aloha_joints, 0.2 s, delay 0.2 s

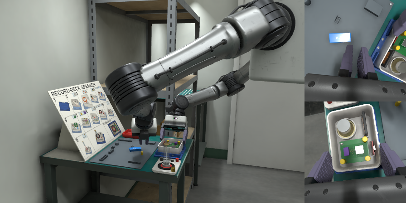R joints 49 23 -84 89 88 -51 -59, 416 37 43, -23 63 -74, 94 34 0, 87. L joints 53 49 -89 106 47 -39 18, 479 161 61, 35 -43 -83, -78 -62 0, 13. Torso joints 431. Base. Camera -149 964 410, 58 -79 -18, -81 -59 1
[0.926, 0.847, -1.559, 1.858, 0.829, -0.688, 0.308, 0.14, 0.855, 0.407, -1.471, 1.548, 1.543, -0.889, -1.029, 0.93, 0.431, 0.000, 0.000, 0.000]

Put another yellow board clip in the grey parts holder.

[0.913, 0.791, -1.579, 1.964, 0.762, -0.642, 0.283, 0.14, 0.850, 0.401, -1.475, 1.534, 1.537, -0.884, -1.034, 0.86, 0.431, 0.000, 0.000, 0.000]
